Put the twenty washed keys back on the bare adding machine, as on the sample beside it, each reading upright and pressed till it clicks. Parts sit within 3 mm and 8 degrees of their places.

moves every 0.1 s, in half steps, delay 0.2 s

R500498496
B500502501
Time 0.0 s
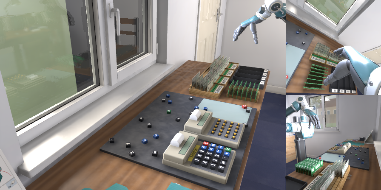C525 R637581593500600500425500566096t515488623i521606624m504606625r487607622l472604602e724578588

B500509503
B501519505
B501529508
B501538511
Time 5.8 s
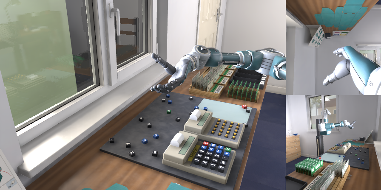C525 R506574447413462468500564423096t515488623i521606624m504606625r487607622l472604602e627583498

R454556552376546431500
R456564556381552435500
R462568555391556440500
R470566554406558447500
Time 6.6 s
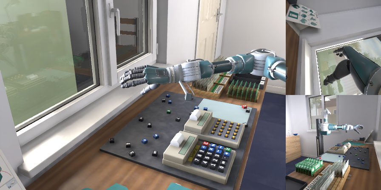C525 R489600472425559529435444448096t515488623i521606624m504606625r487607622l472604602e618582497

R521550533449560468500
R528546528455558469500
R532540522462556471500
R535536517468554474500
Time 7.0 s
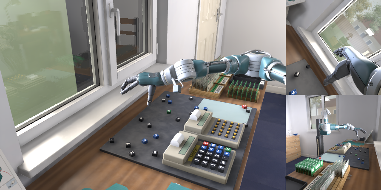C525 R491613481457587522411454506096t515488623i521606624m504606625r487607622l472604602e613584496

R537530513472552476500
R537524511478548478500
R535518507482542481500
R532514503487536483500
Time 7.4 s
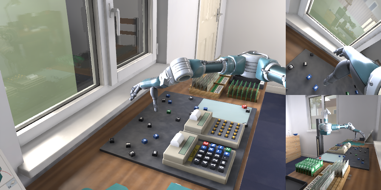C525 R499621485481598511416478549096t515488623i521606624m504606625r487607622l472604602e609584495

R530512504489532485500
R526508502493526489500
R520504500495520490500
R516502497496514494500
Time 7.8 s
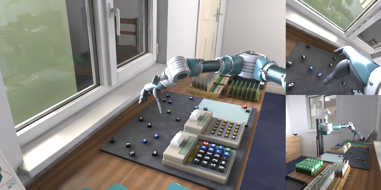C525 R506625486495600503431495572096t515488623i521606624m504606625r487607622l472604602e606584494

R510500497498508496500
hold
hold
hold
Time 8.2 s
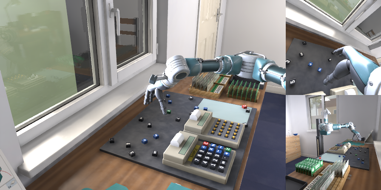C525 R510626486500600500439500579096t515488623i521606624m504606625r487607622l472604602e605584493

hold
hold
R502496496
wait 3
Rm500499500
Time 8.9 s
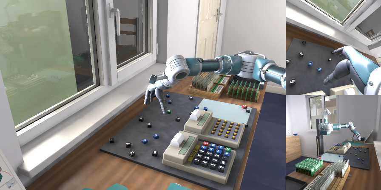C525 R510625486500600500439500579096t515488623i521606624m504606625r487607622l472604602e605584493

Ri498500500m500488501r500494501l500499501
Ri496500500m500457488r500467498l502482507
Ri495500500m501442464r502439474l505451500
Rm502457455r502445453l507438474
Ri498500500m502481466r505470452l505457454
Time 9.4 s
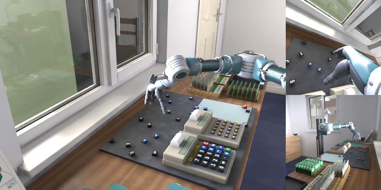C525 R510625486500600500439500579087t515488623i518605624m504575620r487584622l473593607e605584493

Rr502495472l503486461
Rm500498493r500499491l501500482
Rm500500495r500500495l501500494
R500500498t500505501i500495501m500500497l501500496
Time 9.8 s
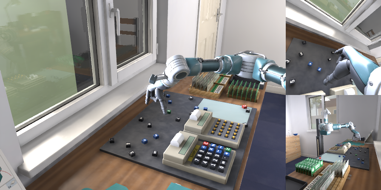C525 R510625486500600500439500579072t515488623i515605624m506544578r491541570l478539564e605584493

R500506498t500510502i500490502
R502512498t500512501i500488501
R502518496t500513500i500487500
R502522496t500510500i500489500
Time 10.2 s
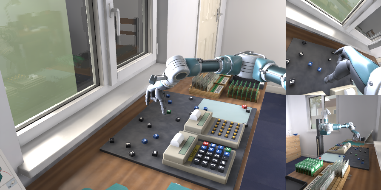C525 R510626486500600500439500579061t515495625i516598625m506544575r490540566l479539559e605584493

R502526496t500511500i500488500
R502526498t500512500i500488500
R502526500t500511500i500488500
R500526498t500510500i500489500
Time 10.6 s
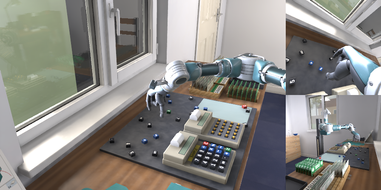C525 R510632486500600500439500579036t515511625i516580626m506544575r490540566l479539559e605587493

R500528498500498500500t500509500i500495500
R500526498t500500499i500497499
R502526498t501511498i501485497m500500498r500500498l500500499
R502526498502500500500t500503500i499499500m500500499r499500500l500500501
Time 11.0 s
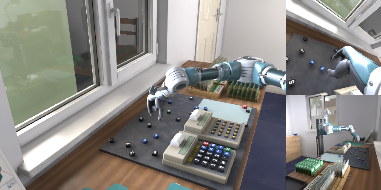C525 R510637486500600500438500579021t515521625i516571626m506544574r490540566l479539559e605589493

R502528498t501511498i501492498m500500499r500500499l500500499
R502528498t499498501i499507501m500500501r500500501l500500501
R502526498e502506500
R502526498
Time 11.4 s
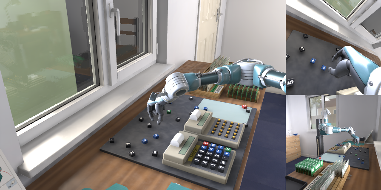C525 R510643486500600501438500579009t516529623i516563624m506544573r490540566l479539559e606591493

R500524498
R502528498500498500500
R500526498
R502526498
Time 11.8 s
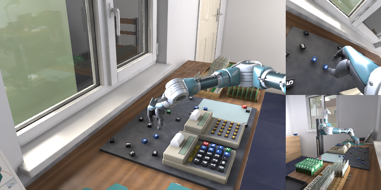C525 R510649486500600500438500578017t515525625i515569625m506544574r490540566l479539560e606594493

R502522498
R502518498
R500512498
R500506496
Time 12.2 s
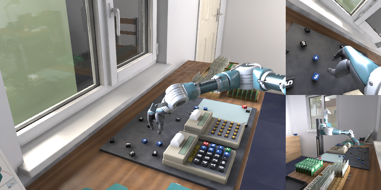C525 R510654486500600500438500578017t515525625i515569625m506544574r490540566l479539560e606596492

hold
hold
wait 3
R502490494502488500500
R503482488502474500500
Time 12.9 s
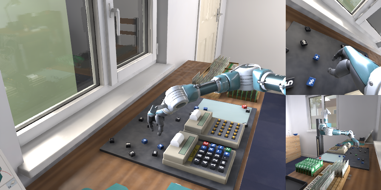C525 R510655486500600500438500578017t515525625i515569625m506544574r490540566l479539560e606597492

R505480482500458500500
R506484475500444500500e533484513
R506488471500434500500e535482513
R508492469500428500500
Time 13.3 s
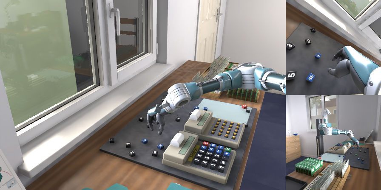C525 R511653484500600501426500567017t515525625i515569625m506544574r490540566l479539560e609595494

R507494467498426500500
R508496469498426500500
R506498469500426500500
R506502469500426500500
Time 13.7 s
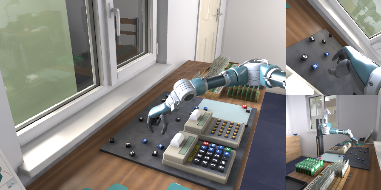C525 R512651478500600501401500517017t515525625i515569625m506544574r490540566l479539560e616592496

R507504467500426500500
R507506467500426500500
R508508471500432500500
R506512473500440500500
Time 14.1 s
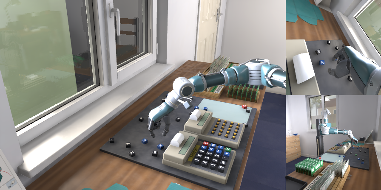C525 R513652473500600501404500472017t515525625i515569625m506544574r490540566l479539560e616593496

R504514480500456498500e477510492
R503516486500472498500
R502510494500486500500
hold
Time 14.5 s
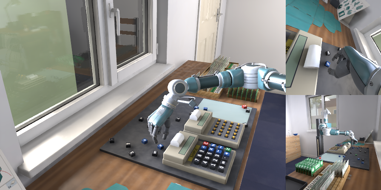C525 R514654468500600501424501435017t515525625i515569625m506544574r490540566l479539560e612596494

hold
R502498498
hold
hold
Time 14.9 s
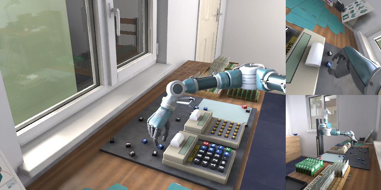C525 R514655467500600501428500431017t515525625i515569625m506544574r490540566l479539560e610597494

hold
R500504496
R500508494
R501510492500502500500
R501510492
R502510494
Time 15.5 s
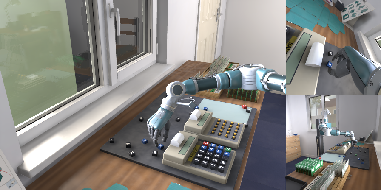C525 R514657467500600501427501431017t515525625i515569625m506544574r490540566l479539560e610597494

R500510496
R500510498
R500512498
R502510498
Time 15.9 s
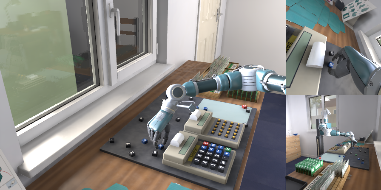C525 R514659466500600501427500431017t515525625i515569625m506544574r490540566l479539560e610598493

R502508496
R500504498500500500500
R502498498
hold
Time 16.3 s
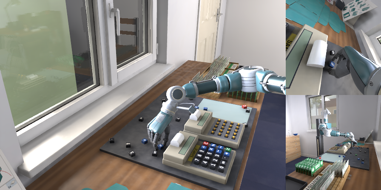C525 R514661466500600501427500432017t515524625i515569625m506544574r490540566l479539560e610599493

hold
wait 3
R500496496
R500494496498498500500
hold
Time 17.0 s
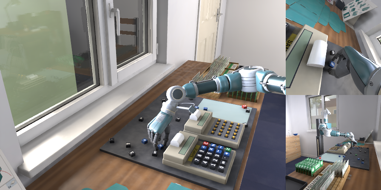C525 R514661466500600501427500432017t515524625i515569625m506544574r490540566l479539560e610599493

R500498498500500500500
hold
hold
hold
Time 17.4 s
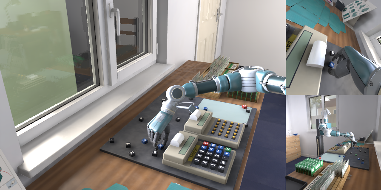C525 R514660466500600500427500431017t515524625i515569625m506544574r490540566l479539560e610599493

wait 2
Rt500507500i500496500
hold
Rt500506500i500496500
Rt500505500i500496500
Rt500505500i500496500
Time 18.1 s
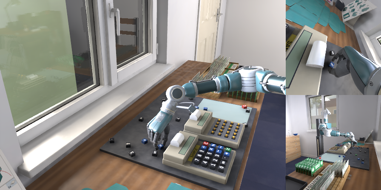C525 R514660466500600500427500431011t515529625i515567625m506543574r490540566l479539560e610599493

Rt500503500i500498500
Rt501505498i501496499r500500499l500500499
Rt501510496i501490497m500500497r500500497l500500497
Rt501514495i502486495l501500497
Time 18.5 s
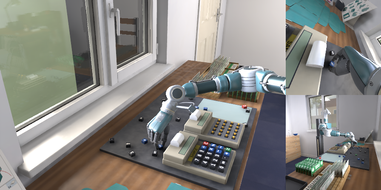C525 R514660466500600500427500431007t515533625i515565626m506543574r490540566l479539560e610599493

Rm500500497r500500497
R502496498m500500497r500500497l501501497
R502490498i502487496m500500497r500500497
R502476498m500500497r500500497l500500498
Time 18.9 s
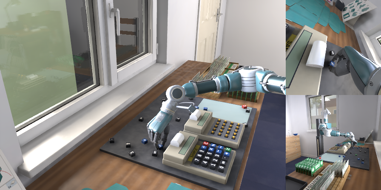C525 R514660466500600500427500431005t515534624i515563625m506544571r490540563l479539557e610599493

R504460500500502500500m500500497r500500497l500500498
R519442507500508500500
R537428517500518500500m500500497r500501498l500501498
R564426529500530500500
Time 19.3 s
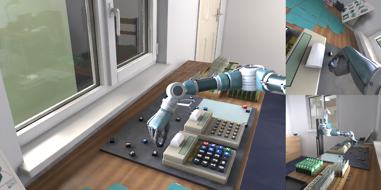C525 R514656466500600500427500431005t515534624i515563625m507544567r491540560l479540554e611597494

R587436539500540500500m500500497r499501498l500501498
R604452546500546500500e629460514
R610468550500550500500
R612482549500552500500m500501499r500502499l500501500
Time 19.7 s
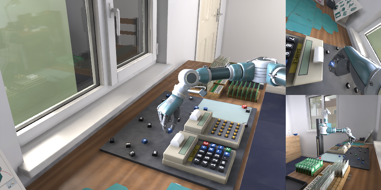C525 R529641474500600500413500450005t515534624i515563625m507544564r490541557l479541552e634588499

R614494551500554498500
R614502551498554498500
R614506551500552498500
R612512551500552500500
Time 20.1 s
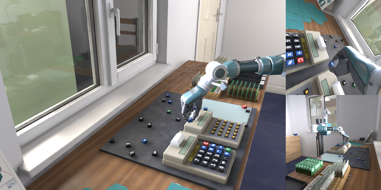C525 R549638483499600500402499481005t515534624i515563625m507545563r490542556l478542551e655585496

R612518551500552500500
R606522548500550498500
R596526543500544498500
R575526534500536500500
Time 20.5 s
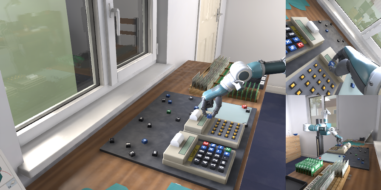C525 R573640495499600499402499519005t515534624i515563625m507545562r490542556l478542551e679581487

R556524526500526500500
R537520513500516498500
R519516507502508498500
R506510502502504500500
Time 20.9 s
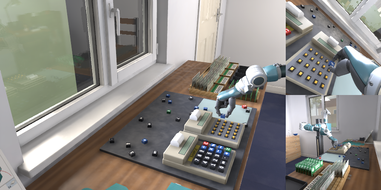C525 R589645503499600499410499544005t515534624i515563625m507545562r490542556l478542551e691578478

hold
R500500498500500500500
hold
hold
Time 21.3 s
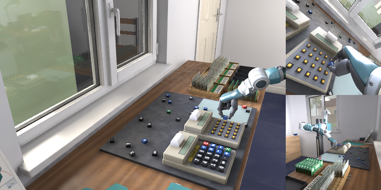C525 R592648504499600500412499547005t515534624i515563625m507545562r490542556l478542551e692577477

hold
hold
hold
hold
hold
R498500496
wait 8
R504502498
R506508500498502500500
R506512500
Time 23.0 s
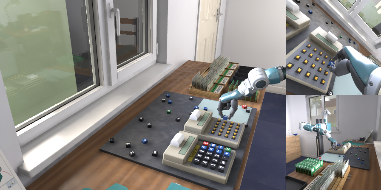C525 R591648504499600500412499547005t515534624i515563625m507545562r490542556l478542551e692577477

R502514498
R500510498
R500506498
hold
